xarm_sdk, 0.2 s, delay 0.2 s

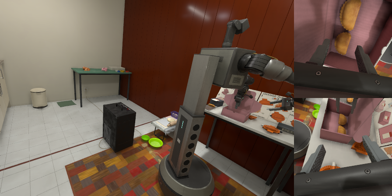R 555 -161 219, -24 80 -55, 69 54 48, 80. L 478 69 118, 21 9 -97, -88 -42 -23, 55. Base. Camera -814 -879 514, 29 90 -31, 96 -26 12
right.set_servo_cartesian([555.4, -160.6, 219.2, 138.6, -43.0, 158.9])
right.set_gripper_position(618)
left.set_servo_cartesian([478.3, 68.9, 118.0, -166.5, -0.4, -64.6])
left.set_gripper_position(426)
base.move(0.0, 0.0, 0.0)

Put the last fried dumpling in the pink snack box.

right.set_servo_cartesian([555.4, -160.2, 219.3, 138.6, -43.0, 158.8])
left.set_servo_cartesian([424.2, 157.9, 118.9, -171.0, -0.1, -64.7])
left.set_gripper_position(459)
base.move(0.1, 0.0, 0.0)
